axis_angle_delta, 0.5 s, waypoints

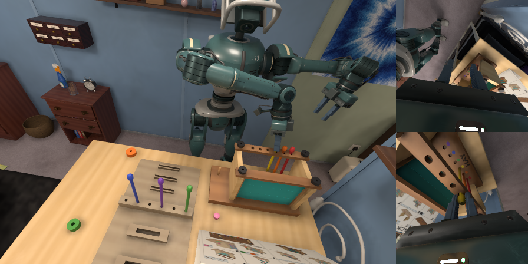R 446 102 222, 34 13 -93, -79 57 -21, 17. L 334 324 294, 2 -20 -98, 99 11 -1, 39. Base. Camera 869 -304 719, -71 15 -69, 12 99 9

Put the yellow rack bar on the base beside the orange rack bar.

right position: 0.1 0.0 -0.5; rotation: 0.86 -0.48 -0.17 0.9; gripper: 0.0
left position: 0.0 0.0 0.0
base: 0.0 0.0 0.1
